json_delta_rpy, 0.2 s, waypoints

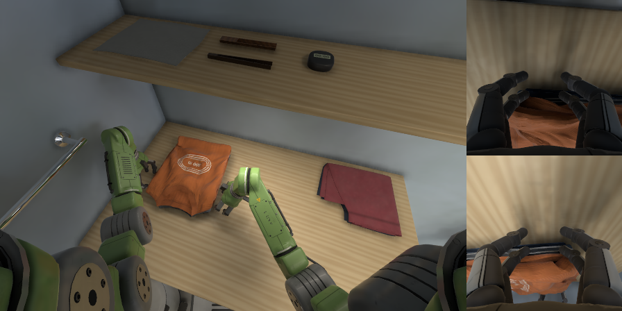R 417 36 41, 13 34 -93, -93 37 0, 51, tips 18 -34 146, 18 33 147, -18 34 146, -18 -34 146. L 522 376 49, 0 -2 -100, 97 -26 0, 52, tips 19 34 147, 18 -34 147, -18 -34 147, -18 34 146. Base. Head 0 54. Camera 106 1 795, 58 0 -81, 0 -100 0

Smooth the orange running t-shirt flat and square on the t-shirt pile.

{"right": {"position": {"x": 0.9, "y": -0.5, "z": 6.3}, "rotation": {"roll": -1.0, "pitch": 0.1, "yaw": 0.0}, "grip": 0.51, "thumb": {"thumb_x": 0.0, "thumb_y": -8.0, "thumb_z": 0.0}, "index": {"index_x": 0.0, "index_y": 9.0, "index_z": 0.0}, "middle": {"middle_x": 0.0, "middle_y": 8.0, "middle_z": 0.0}, "ring": {"ring_x": 0.0, "ring_y": -9.0, "ring_z": 0.0}}, "left": {"position": {"x": 1.1, "y": 0.8, "z": 7.0}, "rotation": {"roll": 0.5, "pitch": -0.4, "yaw": 0.0}, "grip": 0.51, "thumb": {"thumb_x": 0.0, "thumb_y": 9.0, "thumb_z": 0.0}, "index": {"index_x": 0.0, "index_y": -8.0, "index_z": 0.0}, "middle": {"middle_x": 0.0, "middle_y": -8.0, "middle_z": 0.0}, "ring": {"ring_x": 0.0, "ring_y": 8.0, "ring_z": 0.0}}, "base": {"forward": 0.2, "left": -0.1, "turn_left": 0.0}}
